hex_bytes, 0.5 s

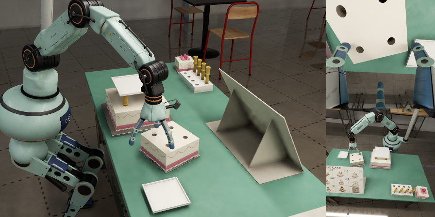R -26 665 955, 0 100 0, -13 0 -99, 142, tips 0 -82 147, 71 41 147, -71 41 147. Base. Camera 779, 1 50 87, 100 -1 0

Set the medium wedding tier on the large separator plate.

A356757E18067FB7DE000800800800800800800800800800800800800
